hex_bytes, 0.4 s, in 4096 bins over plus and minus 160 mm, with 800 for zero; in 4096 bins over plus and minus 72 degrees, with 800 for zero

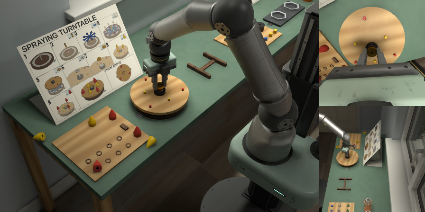R 6 896 1045, 0 100 0, 86 0 50, 28. Camera 978, 0 69 72, 100 -1 0

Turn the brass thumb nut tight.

8038078027F780AD5EC4E
